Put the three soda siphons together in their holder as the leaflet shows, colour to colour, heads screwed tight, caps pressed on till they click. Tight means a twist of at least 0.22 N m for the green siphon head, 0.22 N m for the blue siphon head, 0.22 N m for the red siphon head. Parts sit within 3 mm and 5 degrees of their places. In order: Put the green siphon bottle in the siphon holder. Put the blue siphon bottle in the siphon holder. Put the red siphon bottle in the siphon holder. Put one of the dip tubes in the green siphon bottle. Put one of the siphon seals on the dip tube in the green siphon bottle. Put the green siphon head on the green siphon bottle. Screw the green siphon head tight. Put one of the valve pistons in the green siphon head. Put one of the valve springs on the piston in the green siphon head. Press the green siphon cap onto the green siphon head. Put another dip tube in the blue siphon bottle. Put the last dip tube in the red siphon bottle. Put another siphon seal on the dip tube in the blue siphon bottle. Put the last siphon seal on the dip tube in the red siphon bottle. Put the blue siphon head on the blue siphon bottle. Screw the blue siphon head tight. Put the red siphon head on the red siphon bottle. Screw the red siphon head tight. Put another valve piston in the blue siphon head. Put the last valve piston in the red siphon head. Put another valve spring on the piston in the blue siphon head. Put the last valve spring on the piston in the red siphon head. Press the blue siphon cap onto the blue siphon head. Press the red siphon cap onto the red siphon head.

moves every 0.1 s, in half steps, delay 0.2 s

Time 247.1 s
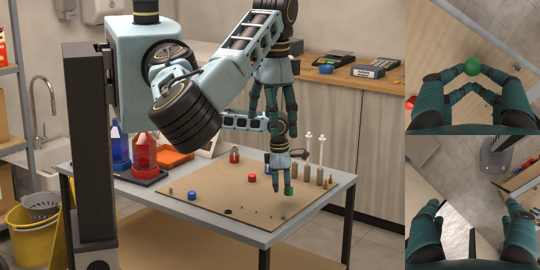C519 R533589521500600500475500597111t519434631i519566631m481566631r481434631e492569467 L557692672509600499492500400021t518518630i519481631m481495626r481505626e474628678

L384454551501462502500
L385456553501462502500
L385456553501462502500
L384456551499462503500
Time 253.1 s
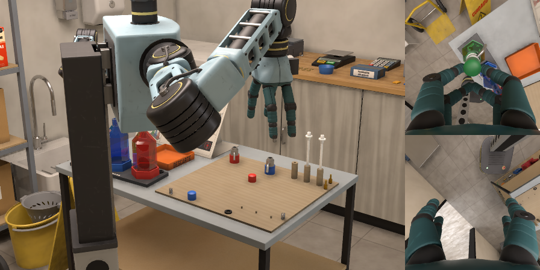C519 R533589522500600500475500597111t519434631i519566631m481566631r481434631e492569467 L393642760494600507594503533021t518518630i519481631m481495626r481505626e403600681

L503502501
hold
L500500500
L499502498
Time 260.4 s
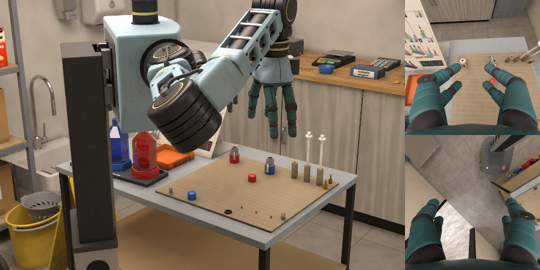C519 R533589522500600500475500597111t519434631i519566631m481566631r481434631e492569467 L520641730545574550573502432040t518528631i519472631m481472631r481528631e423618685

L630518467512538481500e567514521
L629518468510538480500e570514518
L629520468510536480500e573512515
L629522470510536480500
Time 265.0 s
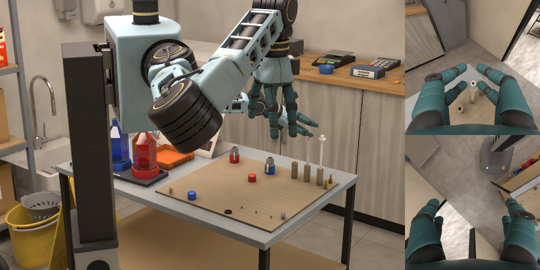C519 R533589522500600500475500597111t519434631i519566631m481566631r481434631e492569467 L589658715586547521524500403013t518513631i519484631m481483631r481516631e467623690

Lt500494500i500505500m500504500r500495500
Lt500495500i500505500m500504500r500495500
Li500505500m500499500r500499500
Li500505500m500499500r500500499
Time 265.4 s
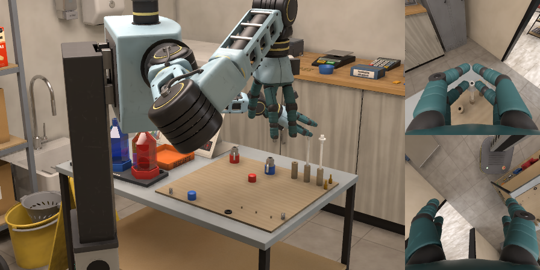C519 R533589522500600500475500597111t519434631i519566631m481566631r481434631e492569467 L589658715586547521524500403001t518506632i519489631m481486631r481512631e467623690

L500500500t501498499m500501499r500498499
Lt501491495i500512494m500514494r500486494
Lt500495498i500505497m500507498r500493498
L499498498
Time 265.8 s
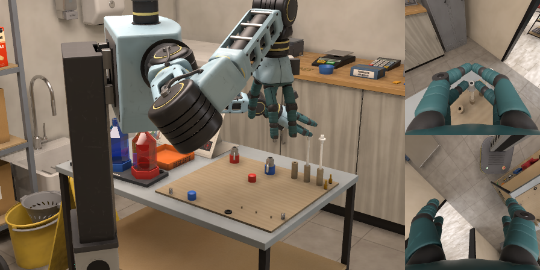C519 R533589522500600500475500597111t519434631i519566631m481566631r481434631e492569467 L589658715586547521524500403000t518505632i519492632m481486631r481511631e467623690

Li500504498
hold
Lt500497498
Li500504498
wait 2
L498494501t500498499
L498484501e498492511
L498470501e496488514
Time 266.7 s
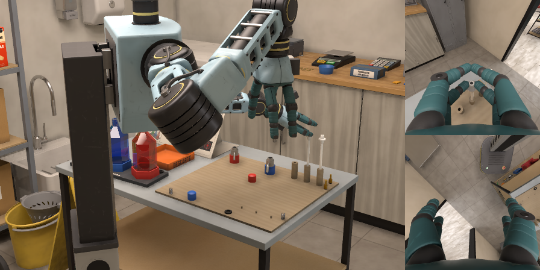C519 R533589522500600500475500597111t519434631i519566631m481566631r481434631e492569467 L589658715586547521524500403000t518504631i519491631m481486631r481511631e467623690

L496454501e493486517
L496438499
L496426499
L496418501
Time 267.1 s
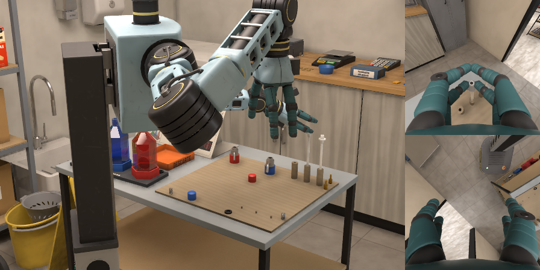C519 R533589522500600500475500597111t519434631i519566631m481566631r481434631e492569467 L589653715586547521524500403000t518504631i519491631m481486631r481511631e466621692

L487418505
L472424512500496500500
L446432521499492498500
L421444530499486498500
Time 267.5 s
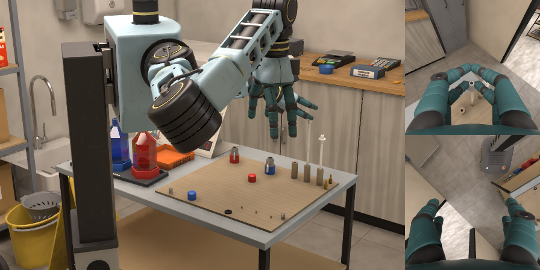C519 R533589522500600500475500597111t519434631i519566631m481566631r481434631e492569467 L588640715586547521524500403000t518504631i519491631m481486631r481511631e464619696

L399452538500482500500t500498499i500503498e416486519
L384460545500478500500e405484512
L376464545500476500500e398482506
L374468546500476500500
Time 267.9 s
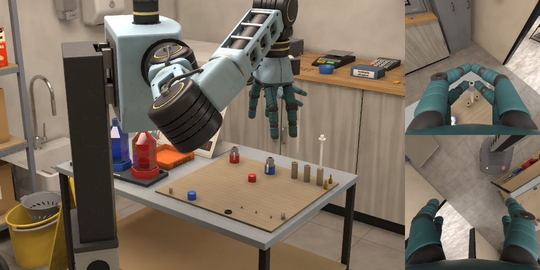C519 R533589522500600500475500597111t519434631i519566631m481566631r481434631e492569467 L575631721584547528531500405000t518504631i519491631m481486631r481511631e452617699

L371468543500476500500
L371470543503476501500
L368470542503476501500
L368472540503474501500e410492449
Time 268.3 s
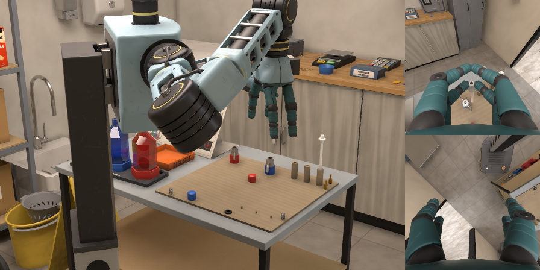C519 R533589522500600500475500597111t519434631i519566631m481566631r481434631e492569467 L555625728580547538543499410000t518504631i519491630m481486631r481511631e434614697

L365472539500474500500
L365472539500474500500
L365472539500474500500
L365474539501474502500e429486430
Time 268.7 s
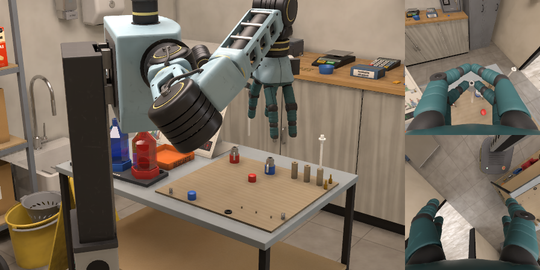C519 R533589522500600500475500597111t519434631i519566631m481566631r481434631e492569467 L536621734575547547554500416000t518504631i519491630m481486631r481511631e423613690

L366476541501474502500e433480430
L367478544501474502500e441480429
L368478546502474499500e460498423
L367478544502474499500e480516418
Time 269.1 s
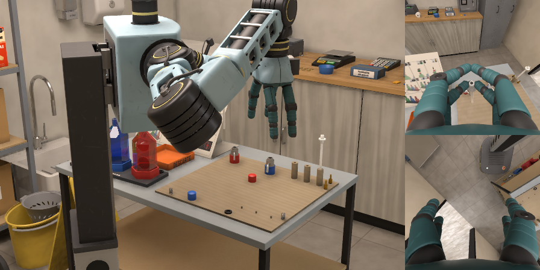C519 R533589522500600500475500597111t519434631i519566631m481566631r481434631e492569468 L511616742566547558566499425000t518504631i519491630m481486631r481511631e407610676

L366478541500476500500e489520419
L364480535501476502500e498522420
L361482527501476502500e500516422
L360484517501474502500e498510422
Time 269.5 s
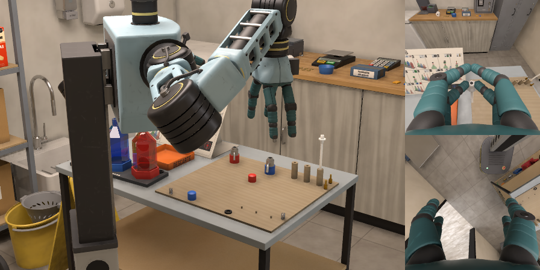C519 R533589522500600500475500597111t519434631i519566631m481566631r481434631e492569467 L490612749558547566575499434000t518504631i519491630m481486631r481511631e404612663

L359484509500474500500e506514426
L358484501500474500500e506510426
L359484496500474500500e501500430
L359484496500474500500e506502439
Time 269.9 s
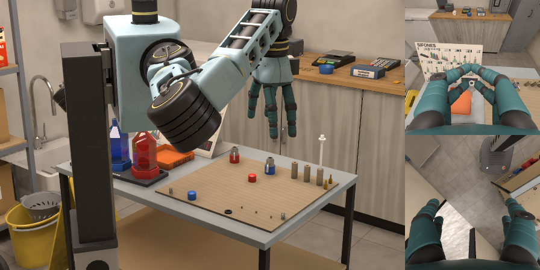C519 R533589522500600500475500597111t519434631i519566631m481566631r481434631e492569467 L467609752549547574583500445000t518504631i519491630m481486631r481511631e404614651

L359486496500472500500e512506449
L360486498500474500500e511504458
L367490500501474502500e501496468
L378490502501478502500e495488474
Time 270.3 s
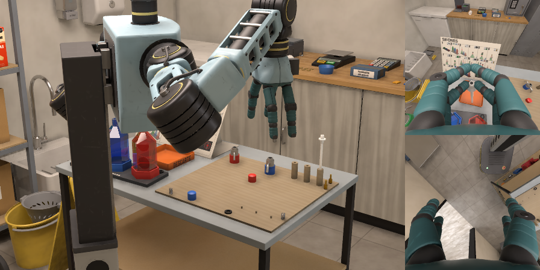C519 R533589521500600500475500597111t519434631i519566631m481566631r481434631e492569467 L444606752538547580590499457000t518504631i519491630m481486631r481511631e405614642

L399494503500480500500e494488483
L427496504500486500500
L456498503500490500500
L477500502
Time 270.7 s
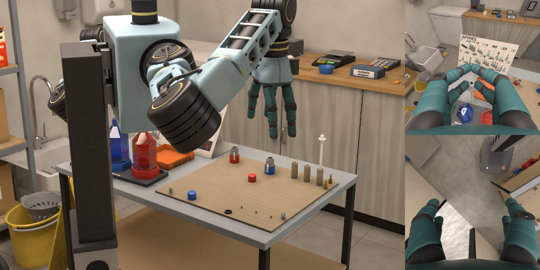C519 R533589521500600500475500597111t519434631i519566631m481566631r481434631e492569467 L424604752528547584595500468000t518504631i519491630m481486631r481511631e404612638

L488500502
hold
L496500501
hold
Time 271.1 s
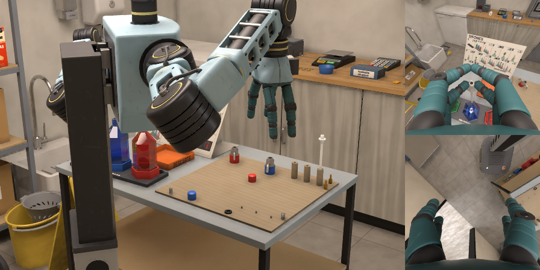C519 R533589521500600500475500597111t519434631i519566631m481566631r481434631e492569467 L420604753526547584596500471000t518504631i519491630m481486631r481511631e404612638

L500500500
hold
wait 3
L503502501
hold
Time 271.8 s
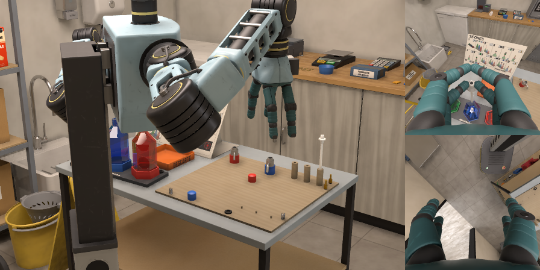C519 R533589521500600500475500597111t519434631i519566631m481566631r481434631e492569467 L420604753526547584596500471000t518504631i519491630m481486631r481511631e404612638

hold
L503500501
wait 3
Le514518510
L501500502e539548527
Le565572545
Le582580560
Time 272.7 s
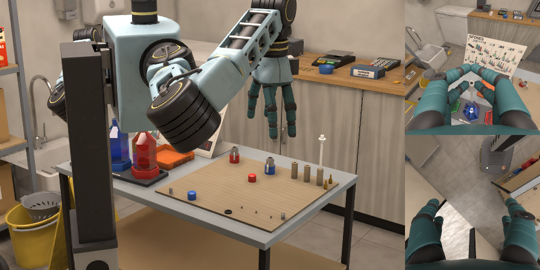C519 R533589521500600500475500597111t519434631i519566631m481566631r481434631e492569467 L420604753526547585596500471000t518504631i519491630m481486631r481511631e406615639

Le592576570
Le599566576
Le602554581
Le604542586
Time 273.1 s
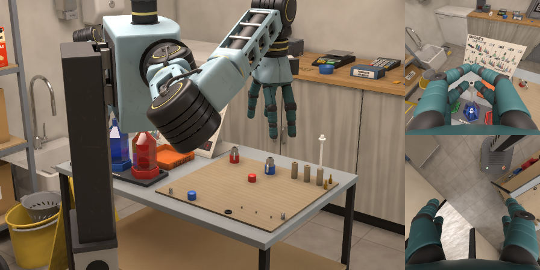C519 R533589522500600500475500597111t519434631i519566631m481566631r481434631e492569467 L420604753526547585596500471000t518504631i519491630m481486631r481511631e420627650

L500500500e593528578
L498502494
L498502488
L495504479
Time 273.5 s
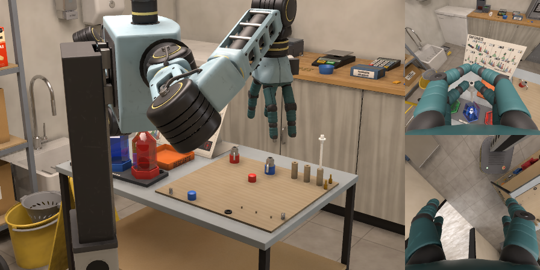C519 R533589522500600500475500597111t519434631i519566631m481566631r481434631e492569467 L420604753526547585596500471000t518504631i519491630m481486631r481511631e433632660

L493506473501500502500
L493510473
L493514479
L496520489
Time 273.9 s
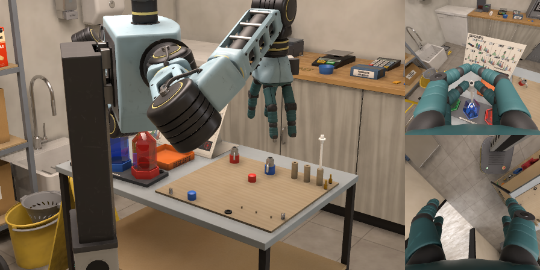C519 R533589521500600500475500597111t519434631i519566631m481566631r481434631e492569467 L419605749525547585596501471000t518504631i519491630m481486631r481511631e437634659

L498524494500500500500
L499532498
L500540500
L500554500
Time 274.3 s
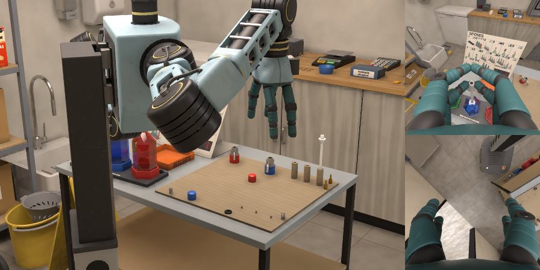C519 R533589522500600500475500597111t519434631i519566631m481566631r481434631e492569467 L419608747525547585596501471000t518504631i519491630m481486631r481511631e439634657

L500568500
L500582500
L500590500
L500596500
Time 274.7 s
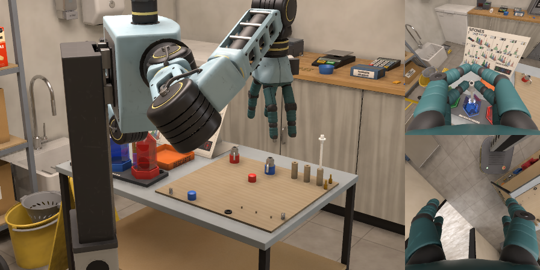C519 R533589521500600500475500597111t519434631i519566631m481566631r481434631e492569467 L419619747525546585596501471000t518504631i519491630m481486631r481511631e445636651

L500596500e543504477
L500596500e540502482
L500594500e535502486
L500588500
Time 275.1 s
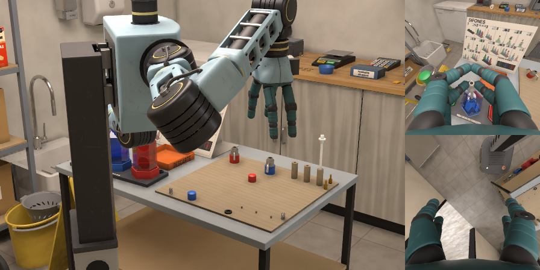C519 R533589521500600500475500597111t519434631i519566631m481566631r481434631e492569467 L419635747526546585596501471000t518504631i519491630m481486631r481511631e451636647

L500576500
L500558500
L500540500
L498524501
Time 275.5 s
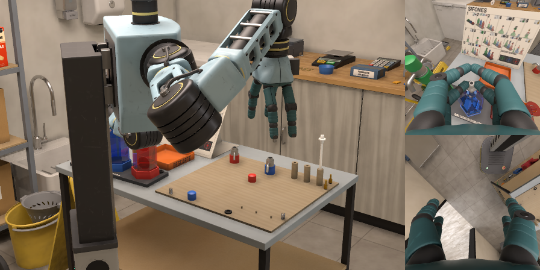C519 R533589521500600500475500597111t519434631i519566631m481566631r481434631e492569468 L419647747525546585596501471000t518504631i519491630m481486631r481511631e454637645

L498514501
hold
hold
hold
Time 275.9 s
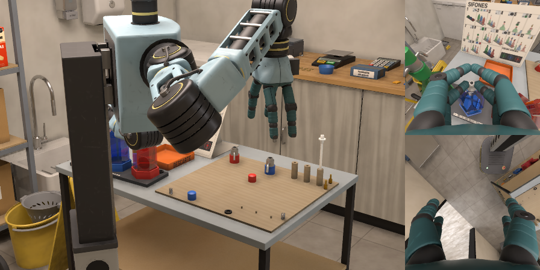C519 R533589521500600500475500597111t519434631i519566631m481566631r481434631e492569467 L419651747525546585596501471000t518504631i519491630m481486631r481510631e455636644

hold
Le528502526
Le560498562
Le585492597
Le592480616
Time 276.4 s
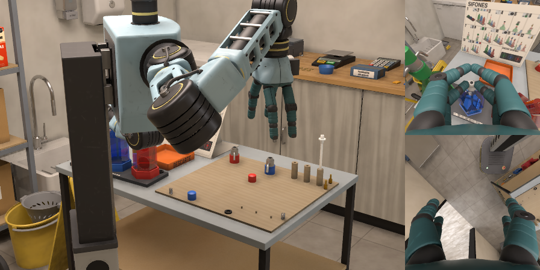C519 R533589521500600500475500597111t519434631i519566631m481566631r481434631e492569467 L419651747525546585596501471000t518504631i519491630m481486631r481510631e459637648

Le585466627
Lt500499499e573452631
Le561438633
Le547430628
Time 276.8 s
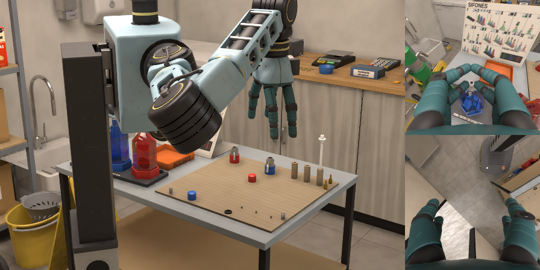C519 R533589521500600500475500597111t519434631i519566631m481566631r481434631e492569467 L419651747525546585596502471000t518504630i519491630m481486631r481510631e473632667

Le529444596
hold
hold
Lt500498499
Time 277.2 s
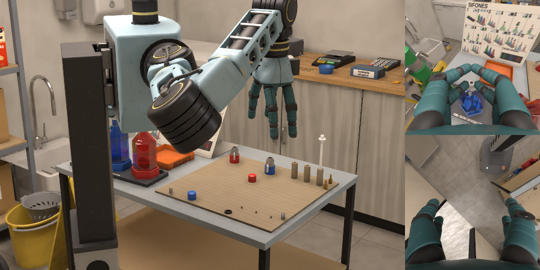C519 R533589521500600500475500597111t519434631i519566631m481566631r481434631e492569467 L419651747525546585596501471000t518504630i519491630m481486631r481510631e479623684

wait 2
Lt500499500i500503499m500505498r500495498
Lt500506501i500497500m500501499r500500499
Lt500514501i500490501m500495500r500507500
Lt500517501i500487501m500493500r500511500
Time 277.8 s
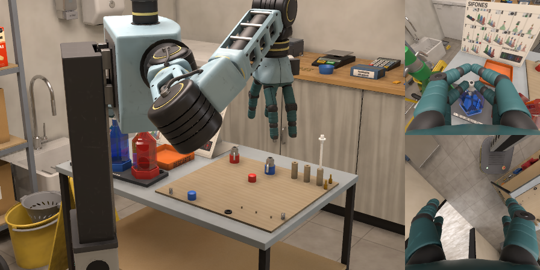C519 R533589521500600500475500597111t519434631i519566631m481566631r481434631e492569467 L419651747525546585596501471000t518505630i519491630m481486631r481510631e479623684

Lm500492500r500511500
Lt500506500m500493500r500509500
Li500498500r500503500
Lm500499500
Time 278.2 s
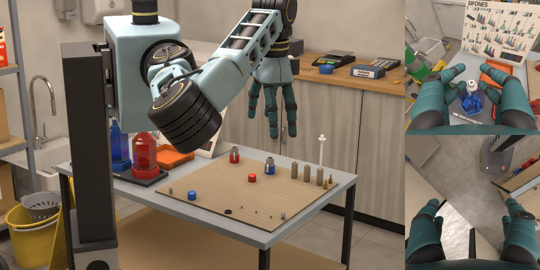C519 R533589522500600500475500597111t519434631i519566631m481566631r481434631e492569467 L419652747525547585596501471026t518521632i519479631m481480631r481520631e479623684

L499498498t500499500i500501500m500501500r500499500
L499494496
L497488492e497508486
L494478489e495518472
L493470486e489524463
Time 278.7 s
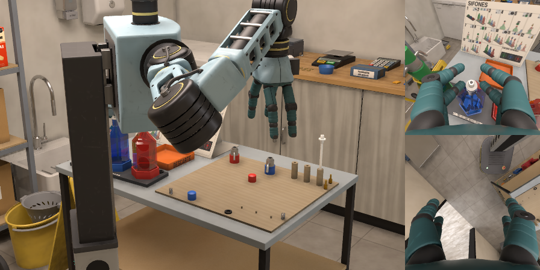C519 R533589522500600500475500597111t519434631i519566631m481566631r481434631e492569467 L419651747525547585596501471026t518521631i519479631m481478631r481522631e479623684

L493466481e489526462
L493468481e487522464
L495476485e489518470
L497484491e490514476
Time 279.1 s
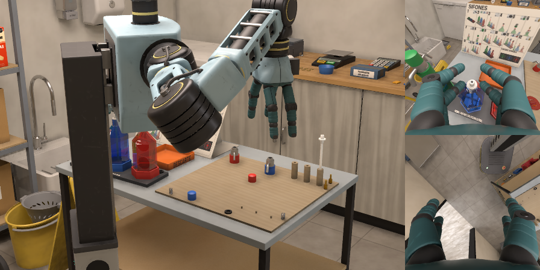C519 R533589522500600500475500597111t519434631i519566631m481566631r481434631e492569467 L418646744525547585596501471026t518521631i519479631m481479631r481521631e477627678

hold
hold
hold
hold
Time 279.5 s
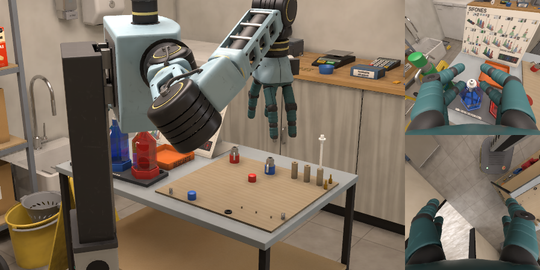C519 R533589522500600500475500597111t519434631i519566631m481566631r481434631e492569467 L418644743525547585596501471026t518521631i519479631m481479631r481521631e476629675

hold
hold
L497498499
hold
hold
L498500501
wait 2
L499492503
L499480504e493506492
L501462510e487510486
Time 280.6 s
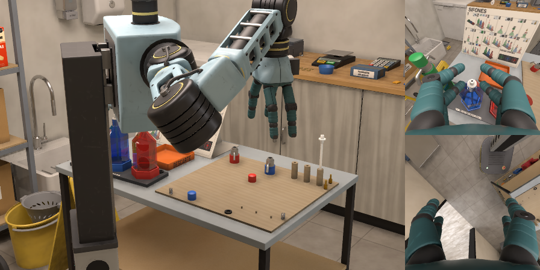C519 R533589522500600500475500597111t519434631i519566631m481566631r481434631e492569467 L417643743525547585596501471026t518521631i519479631m481479631r481521631e476629675

L503446514e478514480
L504436518e473514482
L504434518e467514484
L503444516e470512487
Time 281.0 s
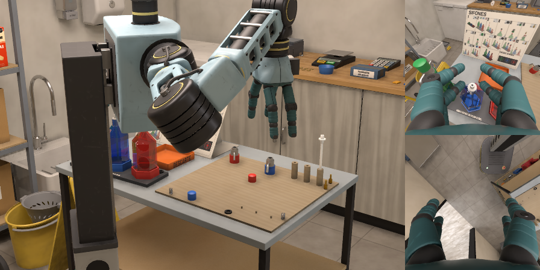C519 R533589522500600500475500597111t519434631i519566631m481566631r481434631e492569467 L418637744525547585596501471026t518521631i519479631m481479631r481521631e473630673

L502460512e476510491
L502476506e485506495
hold
hold
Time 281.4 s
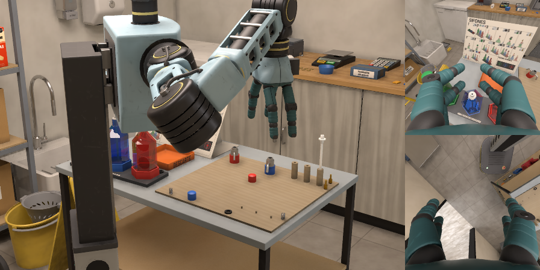C519 R533589522500600500475500597111t519434631i519566631m481566631r481434631e492569467 L418628747525547585596501471026t518521631i519479631m481479631r481521631e468632671

hold
L498502501
hold
L498500501
L498494505501500504500e487506486
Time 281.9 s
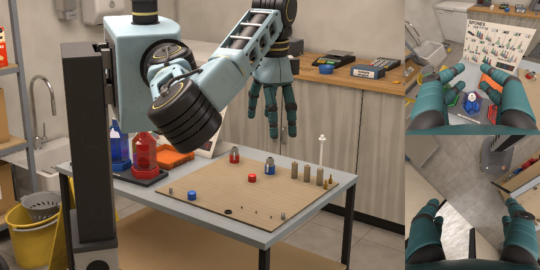C519 R533589522500600500475500597111t519434631i519566631m481566631r481434631e492569467 L419627747525547585596501471026t518521631i519479631m481479631r481521631e468632671

L495488510503500508500e466516463
L495482517504500511500e436524433
L498482518506502511500e410524406
L502486512506504506500e388516386
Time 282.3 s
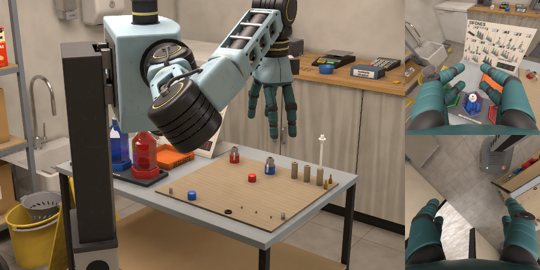C519 R533589522500600500475500597111t519434631i519566631m481566631r481434631e492569467 L418626748524547585596504471026t518521631i519479631m481479631r481521631e463634666

L505498502504504501500e378502375
L505510490500502494500e380486375
L502518482496498489500e395472386
L497518480495496487500e417468408
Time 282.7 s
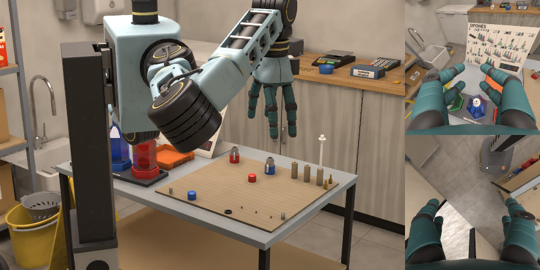C519 R533589522500600500475500597111t519434631i519566631m481566631r481434631e492569467 L419624750523546586595508470026t518521631i519479631m481479631r481521631e449636653

L496514482e445472439
Le471484466
hold
hold
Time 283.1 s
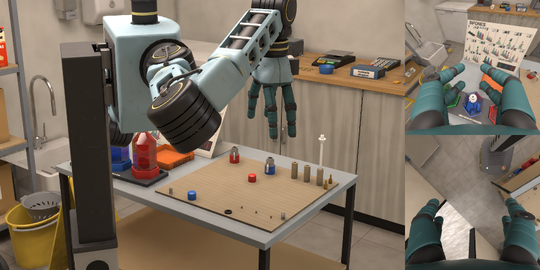C519 R533589521500600500475500597111t519434631i519566631m481566631r481434631e492569467 L418627747524547585596502471026t518521631i519479631m481479631r481521631e433631636

hold
hold
hold
Le523512517
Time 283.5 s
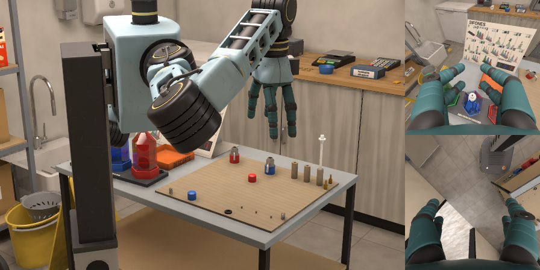C519 R533589521500600500475500597111t519434631i519566631m481566631r481434631e492569467 L418627747525546585596501471026t518521631i519479631m481479631r481521631e432631635

Le564528550
Le604536585
Le626530611
Le629514627
Le626496636
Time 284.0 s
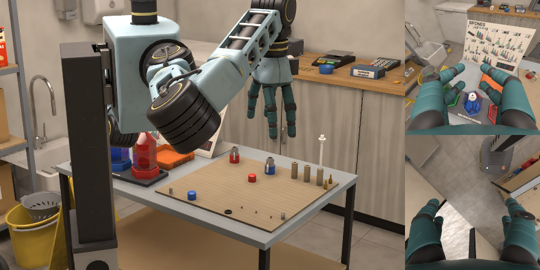C519 R533589521500600500475500597111t519434631i519566631m481566631r481434631e492569467 L418627747525546585596502471026t518521631i519479631m481479631r481521631e446636646

Le615474642
Le605454643
L498500501e592436642
Le578420638
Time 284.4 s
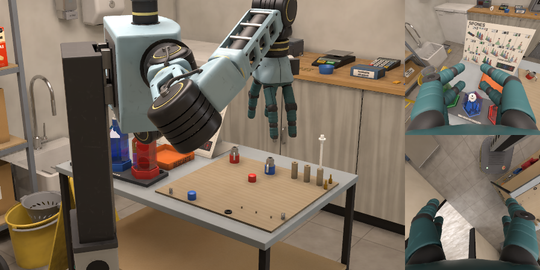C519 R533589522500600500475500597111t519434631i519566631m481566631r481434631e492569467 L419627747525546585596502471026t518521631i519479631m481479631r481521631e466634668

Le563406633
Le548394625
Le534384615
Le520376605
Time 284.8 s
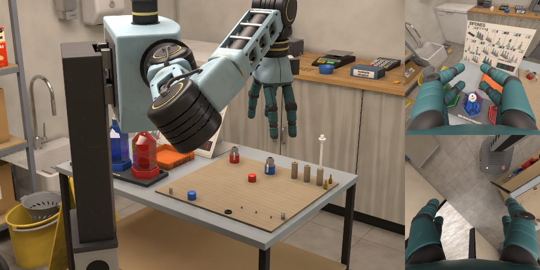C519 R533589522500600500475500597111t519434631i519566631m481566631r481434631e492569467 L419627747525546585596502471026t518521631i519479631m481479631r481521631e478619690

Le507386587
hold
Le497460527
hold
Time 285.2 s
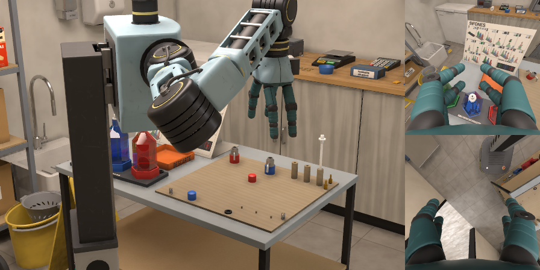C519 R533589522500600500475500597111t519434631i519566631m481566631r481434631e492569467 L419627747525546585596502471026t518521631i519479631m481479631r481521631e481601705

hold
hold
L502500489
L509500476e507510491
